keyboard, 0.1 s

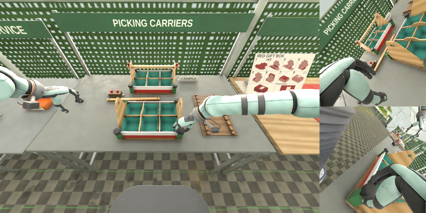R 107 486 269, -4 100 0, -100 -4 0, 26, tips 11 18 104, 18 56 105, 4 57 105. L -360 337 303, 0 100 0, -34 0 -94, 45, tips 13 -11 105, 18 -68 106, 3 -68 105. Base. Head 0 42. Camera 578, 0 75 66, 100 0 0

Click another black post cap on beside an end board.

R> r2 i1 x15 thumb 1 0 -1
